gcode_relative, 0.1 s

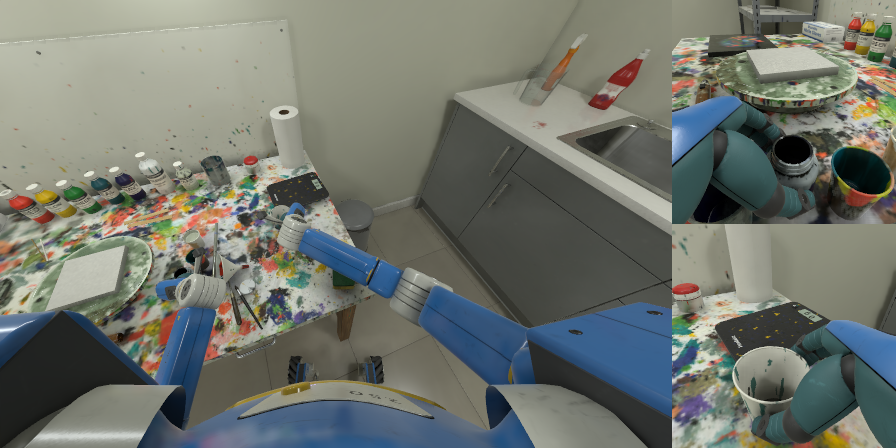R 613 178 56, 30 57 -76, 88 -47 0, 54, tips 16 13 125, 22 82 125, 4 81 125. L 406 440 38, 62 24 -74, 36 -93 0, 46, tips 15 -15 125, 21 -75 125, 4 -76 126. Base. Head 0 52. Camera 127 2 651, 62 0 -79, 0 -100 0

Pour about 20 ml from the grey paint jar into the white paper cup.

T1 G91 G1 X0.0 Y0.0 Z0.0 A0.0 B0.0 C0.0 S51.8
T1 M100 (thumb) -0.1 -1.2 0.0
T1 M100 (index) -0.5 1.0 0.1
T1 M100 (middle) 0.0 0.9 0.5
T2 G91 G1 X-0.1 Y-0.3 Z3.3 A0.0 B0.0 C-0.3 S31.6
